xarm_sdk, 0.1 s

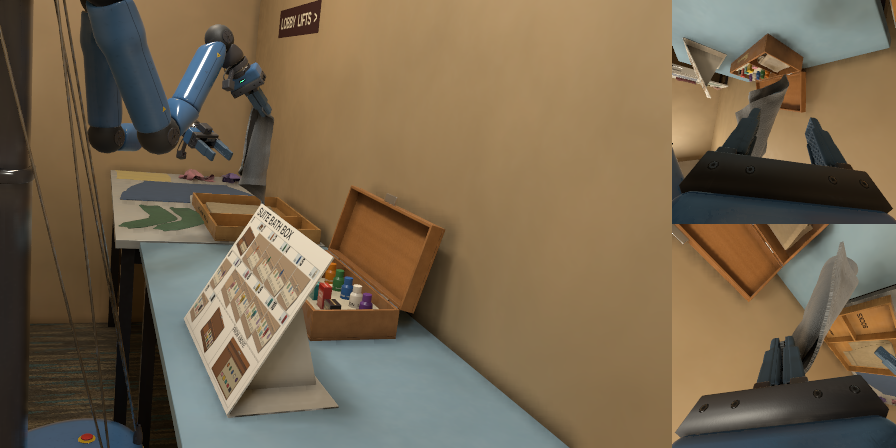R 508 84 1266, 64 12 -76, -70 49 -52, 7. L 435 303 1107, 52 -75 -41, 82 57 0, 64. Base. Camera 65 -1679 1344, 36 91 -20, 93 -34 11
right.set_servo_cartesian([508.3, 84.2, 1266.2, -145.6, 23.8, -109.9])
right.set_gripper_position(62)
left.set_servo_cartesian([435.2, 303.2, 1107.4, -179.9, 65.6, 124.6])
left.set_gripper_position(580)
base.move(0.0, 0.0, 0.0)

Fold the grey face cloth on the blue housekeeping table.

right.set_servo_cartesian([517.3, 90.0, 1251.9, -152.3, 26.5, -116.8])
right.set_gripper_position(38)
left.set_servo_cartesian([439.6, 306.2, 1101.9, -179.9, 66.1, 125.0])
base.move(-0.1, -0.1, 0.0)
